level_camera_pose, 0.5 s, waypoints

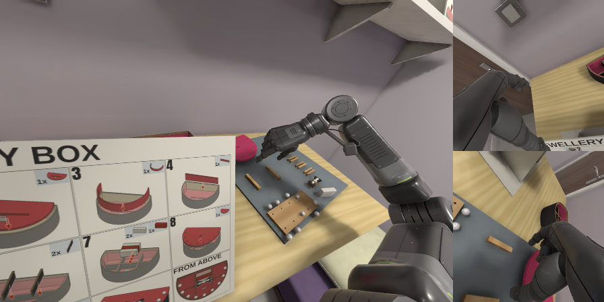R 199 283 381, -12 95 29, -93 0 -37, 52, tips 15 1 124, 15 92 126, 6 44 74, -10 40 66, -21 39 60. L -283 -17 138, 0 100 0, 60 0 -80, 96, tips 15 12 123, 23 -106 124, 6 -106 125, -10 -40 67, -21 -39 60. Base. Head -38 22. Camera 388, 12 59 80, 98 -19 0
R550571345488595529407500463052t500500500i500500500m500500500r500500500l500500500 L429496284500600500560500420096t500500500i500500500m500500500r500500500l500500500 B500500500 E500500

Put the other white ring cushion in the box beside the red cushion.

R598573336488588545404500473052l499500500 Li499500500
